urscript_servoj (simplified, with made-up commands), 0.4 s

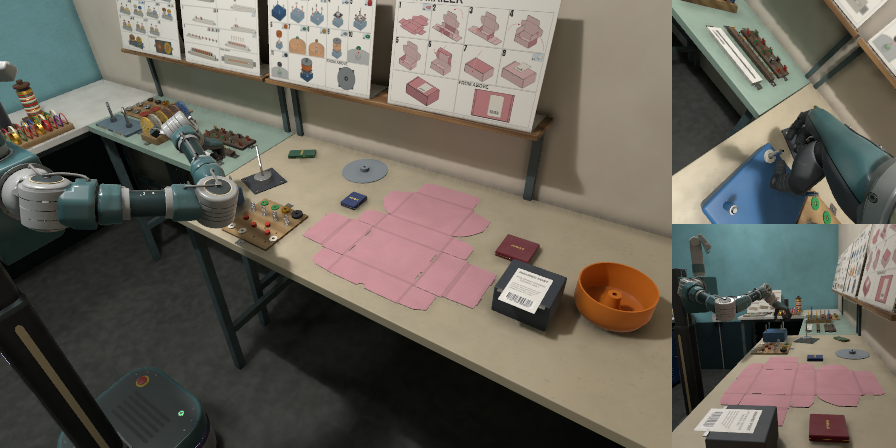R joints 68 34 -69 107 47 -78 48, 567 -9 104, 1 0 -100, 94 34 1, 20, tips 16 22 107, 17 71 107, 6 43 75, -10 40 63, -22 40 57. Torso joints 652. Base. Camera -199 -1174 834, 60 53 -60, 60 -79 -9
servoj([1.1942, 0.5941, -1.1999, 1.8702, 0.8237, -1.3549, 0.8405])
rq_move(203)
set_thumb([0.016, 0.022, 0.107])
set_index([0.017, 0.071, 0.107])
set_middle([0.006, 0.043, 0.075])
set_ring([-0.010, 0.040, 0.063])
set_little([-0.022, 0.040, 0.057])
set_torso([0.652])
set_base([0.000, 0.000, 0.0000])

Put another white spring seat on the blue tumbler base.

servoj([1.2116, 0.6236, -1.1791, 1.9012, 0.8647, -1.3786, 0.8193])
set_index([0.017, 0.071, 0.108])
set_middle([0.006, 0.044, 0.074])
set_ring([-0.010, 0.040, 0.066])
set_little([-0.021, 0.040, 0.058])
set_base([0.000, 0.000, -0.0004])
